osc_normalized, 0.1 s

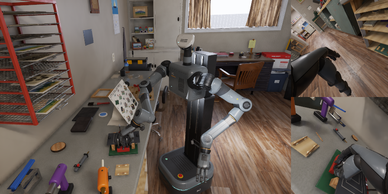R 621 161 821, 1 0 -100, 93 -36 0, 18, tips 17 29 123, 25 64 124, 6 64 124, -14 42 57. L 240 435 634, 0 -1 -100, -71 -70 0, 96, tips 17 13 122, 29 -106 123, 6 -107 125, -18 -107 121. Base. Camera 902 1078 1568, -38 -83 -41, -90 43 -4

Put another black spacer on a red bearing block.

[-0.003, -0.013, 0.148, 0.000, 0.000, 0.000, 0.59, 0.000, -0.004, 0.006, 0.000, 0.000, 0.000, 0.000, 0.000, 0.000, 0.000, 0.000, 0.019, 0.000, 0.000, 0.000, 0.000, 0.000, 0.000, -1.00, 0.000, 0.000, 0.000, 0.000, 0.000, 0.000, 0.000, 0.000, 0.000, 0.000, 0.000, 0.000, 0.000, 0.000, 0.000]
